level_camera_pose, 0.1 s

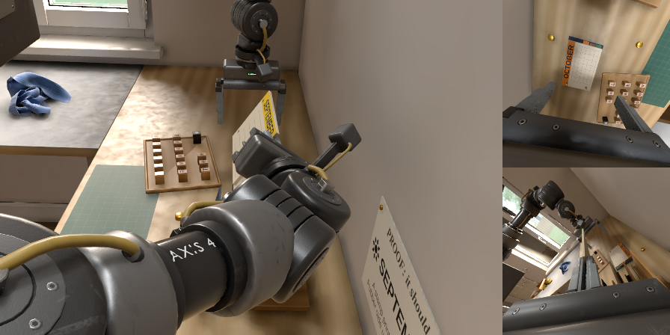R 38 312 553, -11 14 98, 83 56 1, 4. L 13 431 864, 0 100 0, -100 0 -3, 110. Base. Camera 602, 2 54 84, 100 -4 0
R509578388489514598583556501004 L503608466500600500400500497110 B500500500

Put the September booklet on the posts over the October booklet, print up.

R506578391486513598572570502000 L499598460499600500400499495110
